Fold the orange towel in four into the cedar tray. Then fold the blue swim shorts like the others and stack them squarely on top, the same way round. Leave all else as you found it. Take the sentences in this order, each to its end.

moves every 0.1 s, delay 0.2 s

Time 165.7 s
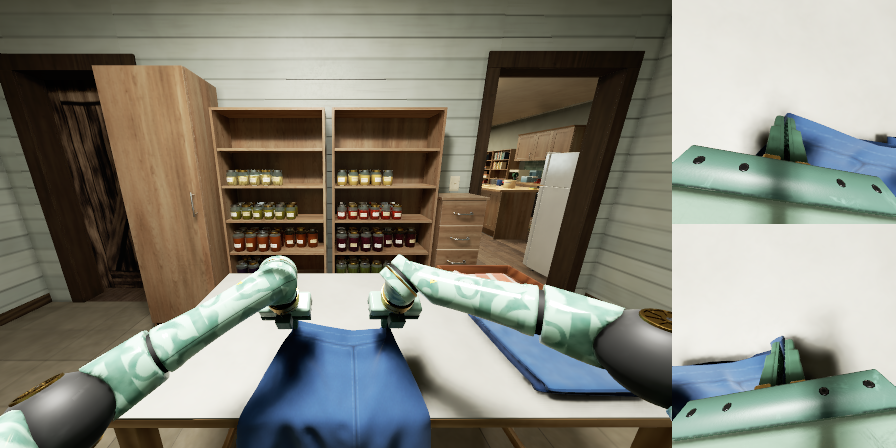C515 R531601377499587550600500501006e583548299 L469601377499586550600500501003e422569297 E500514

E500585
E500603
E500599
E500575
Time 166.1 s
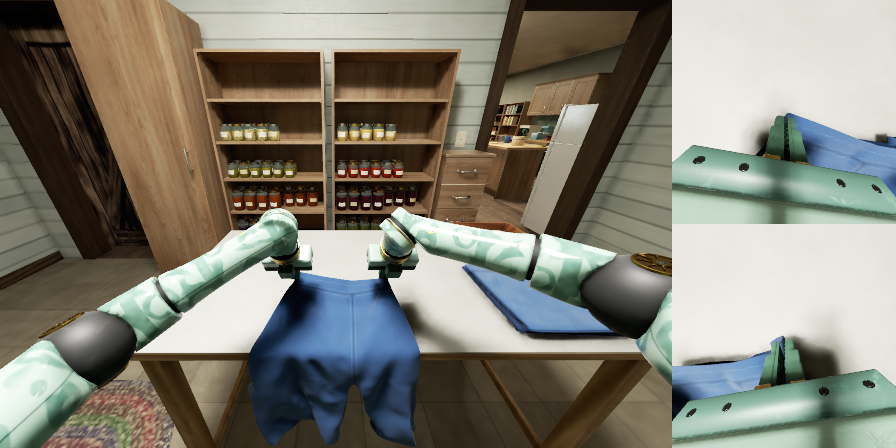C528 R531596378499587550600500502006e583543300 L469596377499586550600500501003e422564298 E500527

hold
hold
hold
hold
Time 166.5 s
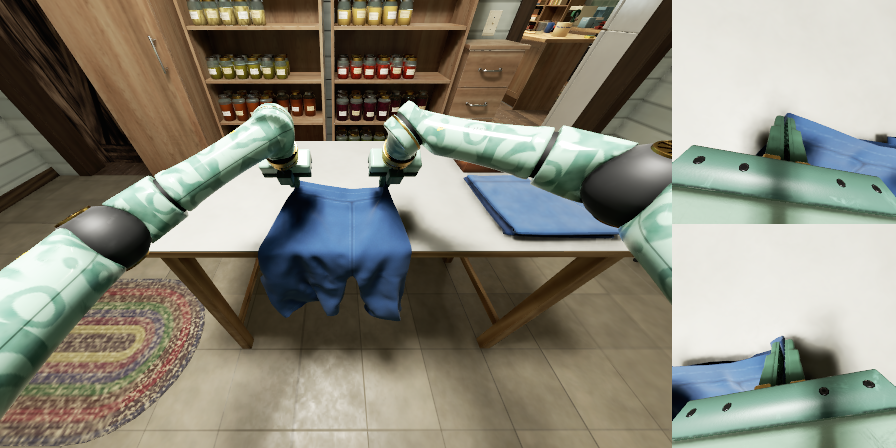C545 R531590380499587550600500502006e583537302 L468590379499586550600500501003e422558300 E500545

hold
hold
hold
hold
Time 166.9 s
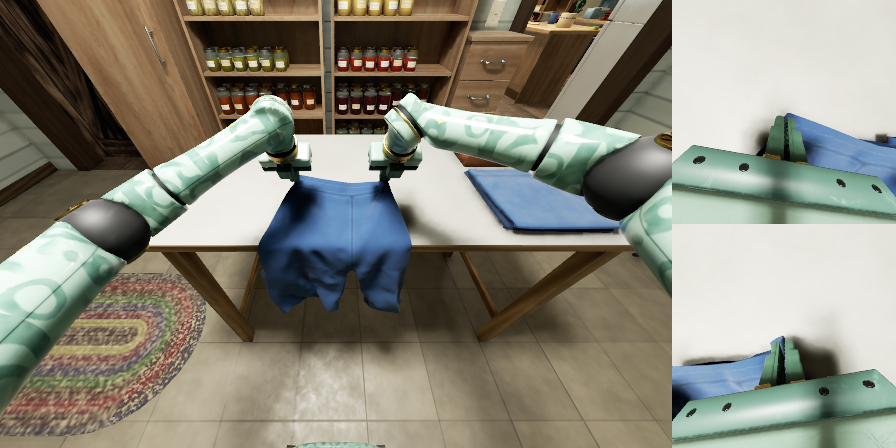C546 R531589380499587550600500502006e583536302 L468589379499586550600500501003e422558300 E500546

hold
hold
hold
hold
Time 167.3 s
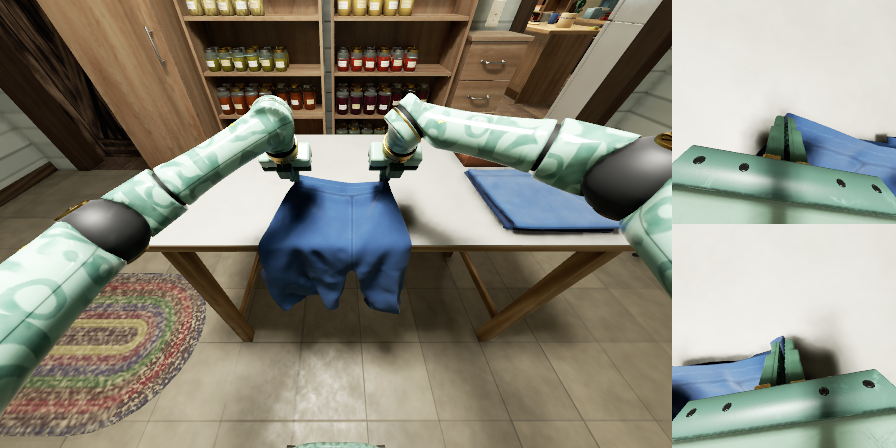C546 R531589380499587550600500502006e583536302 L468589379499586550600500501003e422558300 E500546

hold
hold
hold
hold
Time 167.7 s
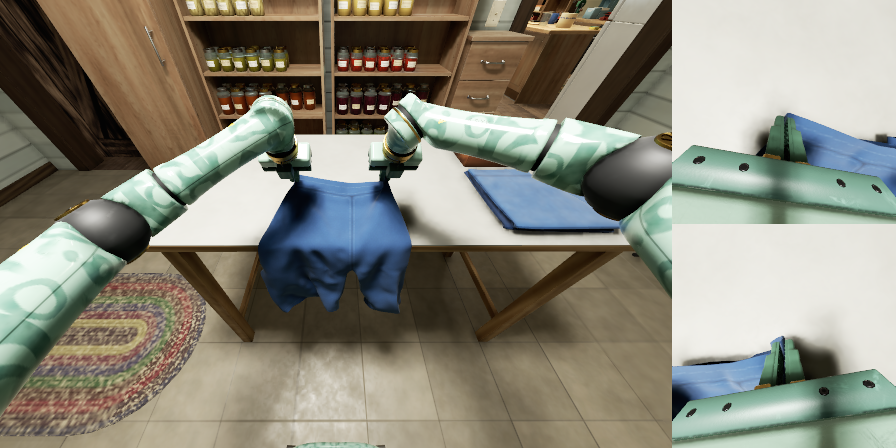C546 R531589380499587550600500502006e583536302 L469589379499586550600500501003e422558300 E500546

hold
hold
hold
hold
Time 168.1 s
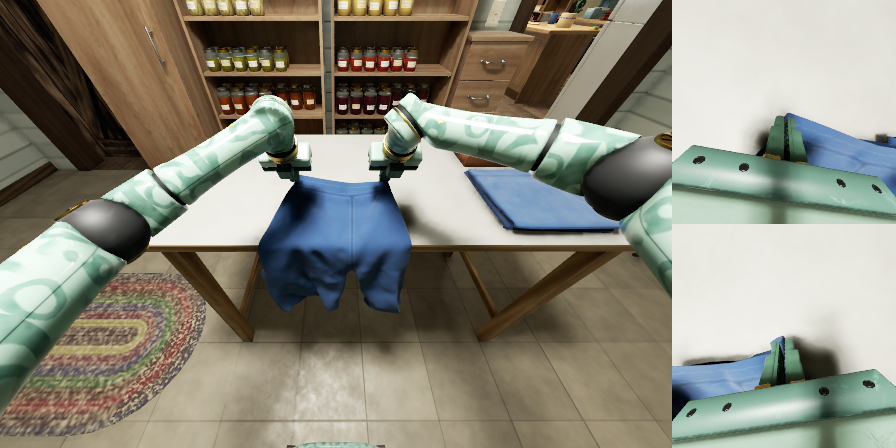C546 R531589380499587550600500502006e583536302 L469589379499586550600500501003e422558300 E500546

hold
hold
hold
B502500500
B504500500
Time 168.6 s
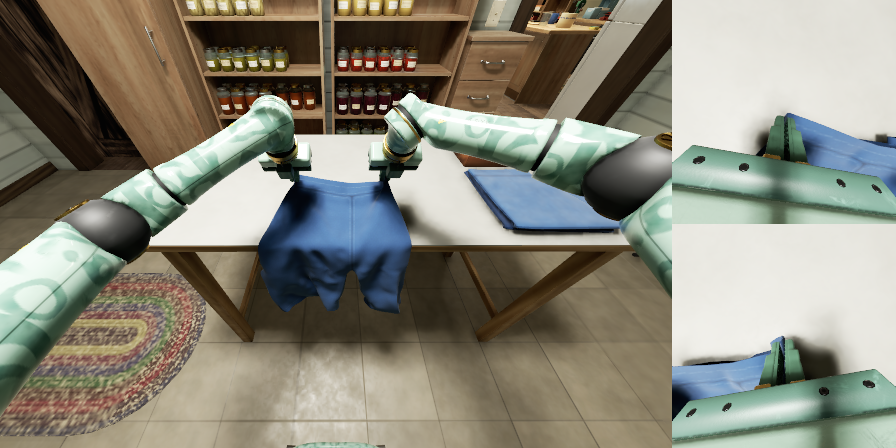C546 R531589380499587550600500502006e583536302 L468589379499586550600500501003e422558300 E500546

B505500500
B506500500
B507500500
B508500500
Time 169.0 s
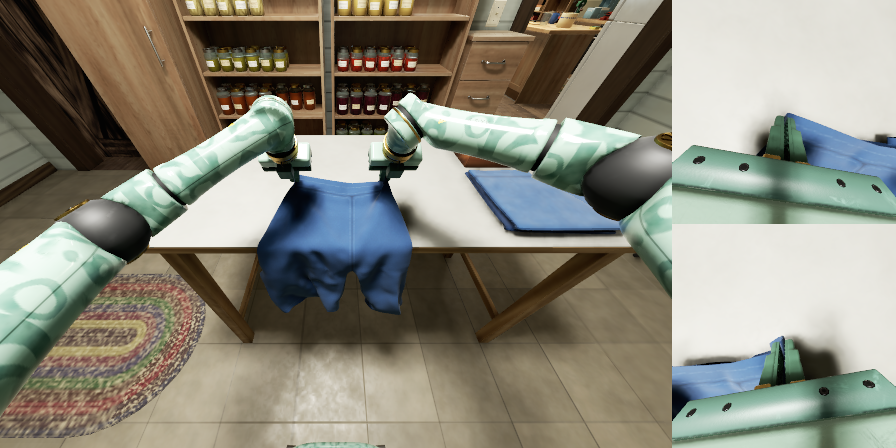C546 R531590380499587550600500502006e583536302 L468590379499586550600500501003e422558300 E500546

B509500500
B510500500
B510500500
B512500500
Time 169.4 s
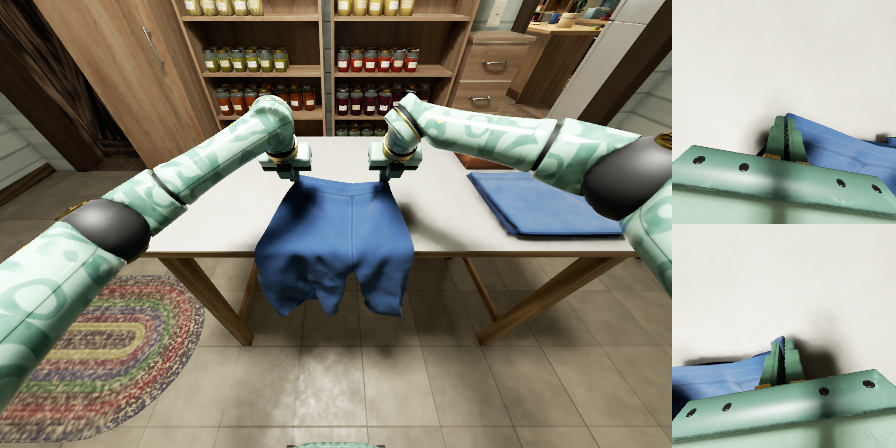C546 R531589380499587550600500502006e583536301 L468589379499586550600500501003e422558299 E500546

B513500500
B514500500
B514500501
B515500501
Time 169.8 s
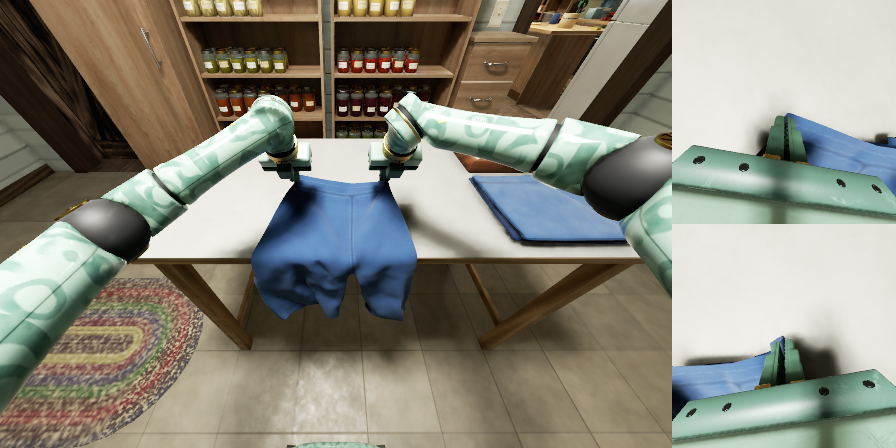C546 R531590380499587550600500502006e583536301 L468590379499586550600500501003e422558299 E500546

B516500500
B517500500
B518500500
B518500500
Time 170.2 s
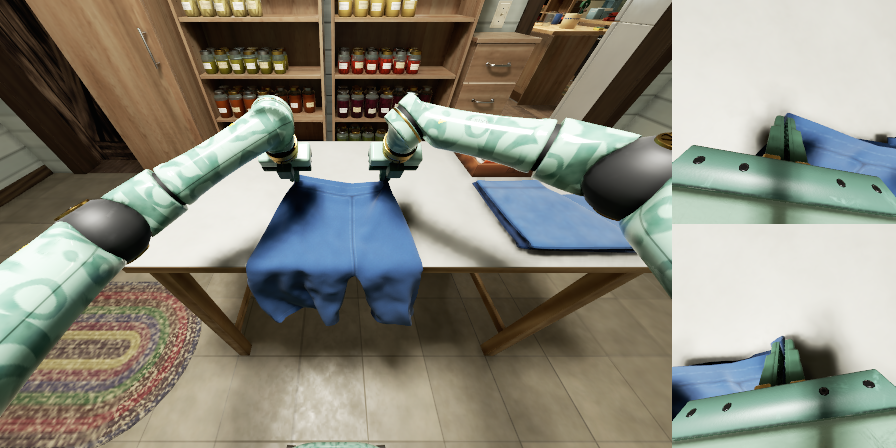C546 R531589380499587550600500502006e583536301 L469589379499586550600500501003e422558299 E500546

B519500500
B519500500
B519500500
B520500500
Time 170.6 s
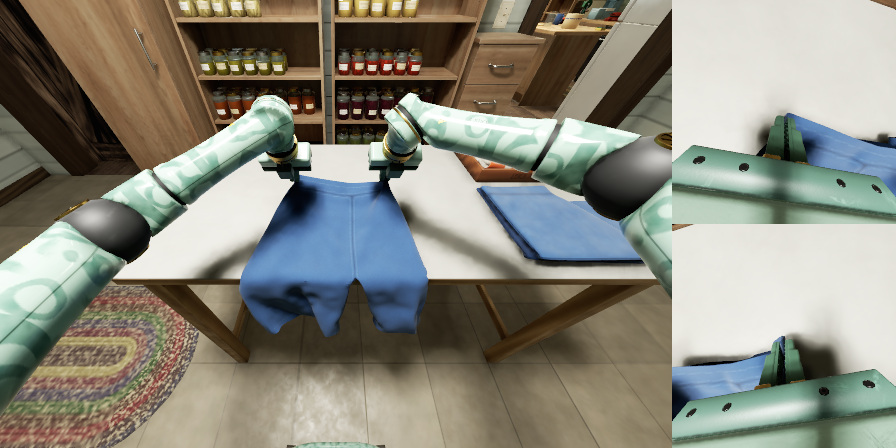C546 R531589380499587550600500502006e583536301 L468589379499586550600500501003e422558299 E500546

B520500500
B520500500
B521500501
B521500501
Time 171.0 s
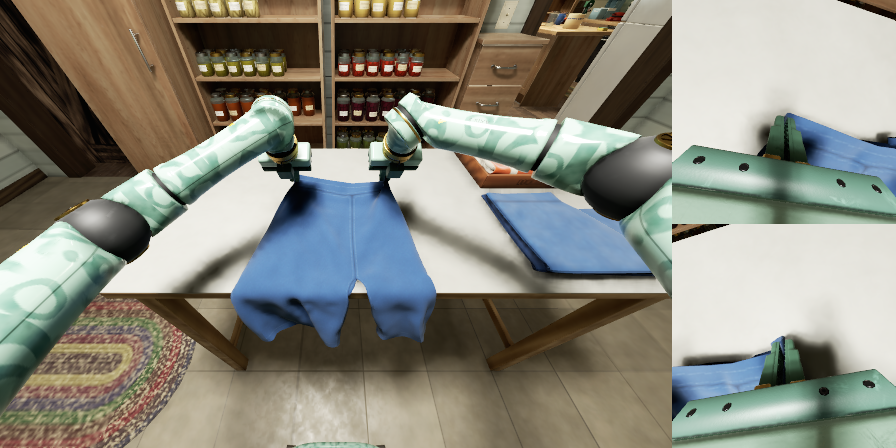C546 R531590380499587550600500502006e583536301 L468590379499586550600500501003e422558299 E500546

B521500500
B521500500
B521500500
B520500500
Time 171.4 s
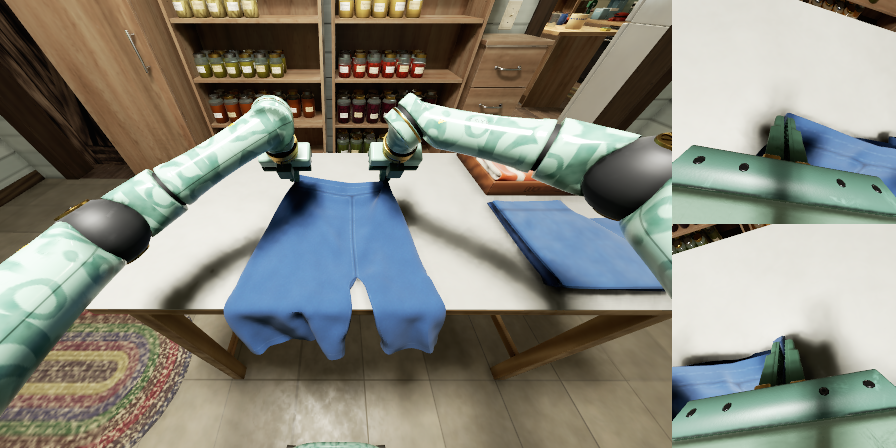C546 R531589380499587550600500501006e583536301 L469589379499586550600500501003e422558299 E500546

B520500500
B520499500
B520499500
B520500500
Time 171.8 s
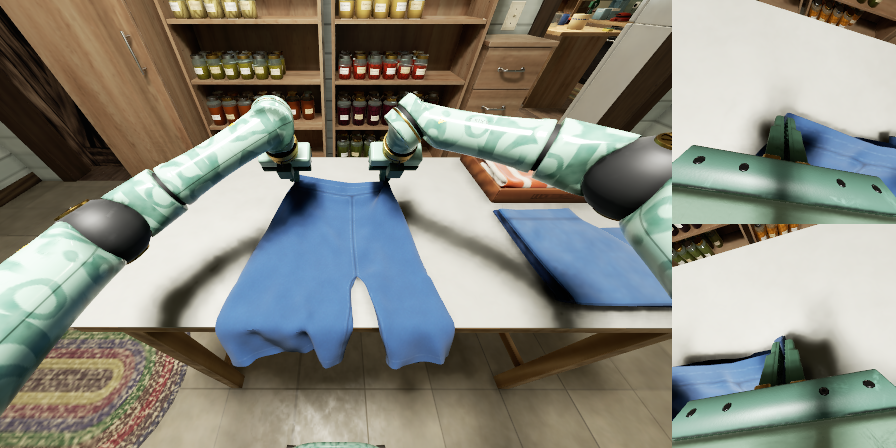C546 R531589380499587550600500502006e583536302 L468589379499586550600500501003e422558300 E500546

B519500500
B518500501
B518500501
B518500500
